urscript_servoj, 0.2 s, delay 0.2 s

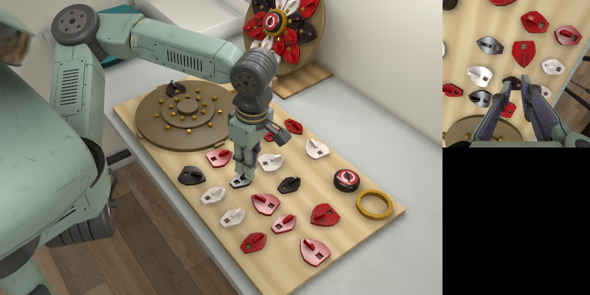R joints -58 109 77 127 67 89 11, 581 -62 90, 0 1 -100, -99 -14 0, 19. Torso joints 590. Base. Camera 95 -487 787, 49 51 -71, 71 -70 -2
servoj([-1.0045, 1.9053, 1.3487, 2.2211, 1.1777, 1.5501, 0.1834])
rq_move(214)
set_torso([0.590])
set_base([0.000, 0.000, 0.0000])

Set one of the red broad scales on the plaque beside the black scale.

servoj([-0.8743, 1.8633, 1.3946, 2.2470, 1.2332, 1.5262, 0.0060])
